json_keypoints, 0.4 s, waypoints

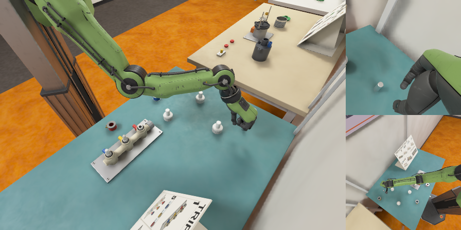R 610 -433 68, -1 0 -100, 71 -71 -1, 13, tips 15 27 124, 15 67 126, 6 43 74, -10 40 66. Base. Camera 303 -793 641, 9 63 -77, 98 -19 -4
{"arm": {"points": [610.9, -433.2, 187.9, 598.7, -421.2, 68.0, 621.7, -444.1, 67.8], "thumb": [15.4, 27.4, 124.2], "index": [15.4, 66.5, 125.7], "middle": [6.4, 43.4, 74.1], "ring": [-9.9, 40.3, 66.2]}, "base": [0.0, 0.0, 0.000]}

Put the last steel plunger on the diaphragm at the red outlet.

{"arm": {"points": [607.3, -434.3, 189.6, 595.6, -422.1, 69.7, 618.8, -445.2, 69.5], "thumb": [15.2, 27.5, 124.2], "index": [15.3, 66.3, 125.7], "middle": [6.3, 43.4, 73.8], "ring": [-9.9, 40.2, 65.5]}, "base": [21.3, 0.3, 0.032]}
